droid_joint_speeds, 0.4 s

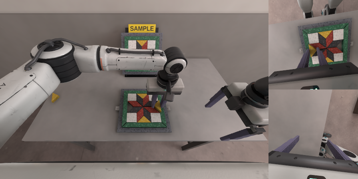R joints 112 87 -117 135 -92 86 -42, 300 -340 86, 0 0 -100, -100 0 0, 128. L joints 86 -7 -94 80 86 -86 -93, 389 -113 57, 0 0 -100, 0 100 0, 31. Torso joints 338. Base. Head 0 53. Camera 145 0 499, 61 0 -79, 0 -100 0

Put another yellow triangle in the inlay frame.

[0.00, 0.00, 0.00, 0.00, 0.00, 0.00, 0.00, 0.00, -0.03, 0.00, -0.02, -0.05, -0.02, 0.02, -0.05, 0.83, 0.000, 0.000, 0.000, 0.000, 0.00, 0.00]
